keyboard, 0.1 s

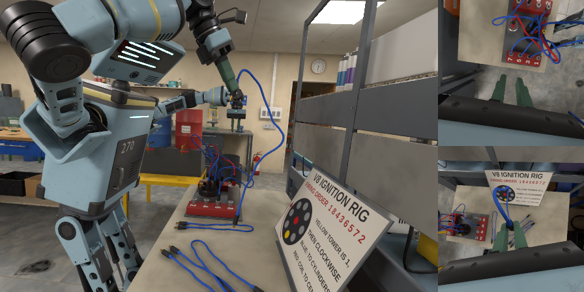R 30 -65 562, 48 87 13, 26 1 -97, 13. L 101 104 1251, -3 96 -26, -99 1 14, 21. Base. Camera 455, 1 16 99, 100 -5 0

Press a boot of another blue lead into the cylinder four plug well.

R> x13
